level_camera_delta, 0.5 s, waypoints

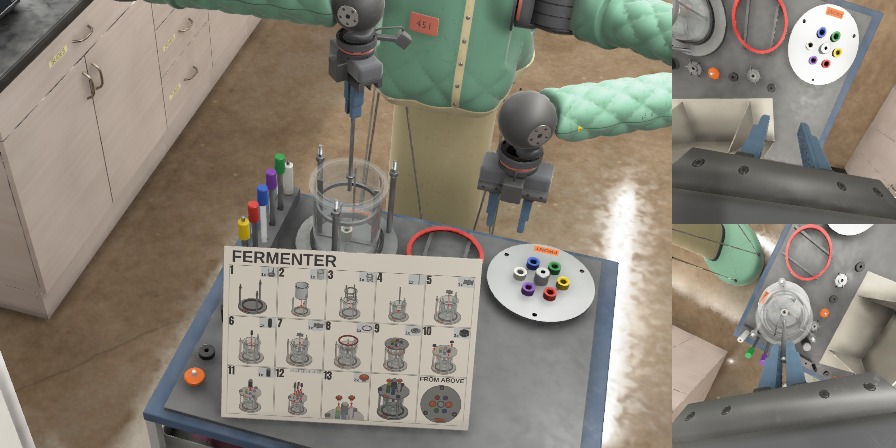R 54 950 1324, 0 100 0, 47 0 -88, 7. L 309 1014 1102, 0 100 0, 96 0 -28, 40. Base. Camera 1304, 2 68 73, 100 -2 0

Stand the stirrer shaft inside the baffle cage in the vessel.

R499584500500500500493 L499499501500500500500 B500500500
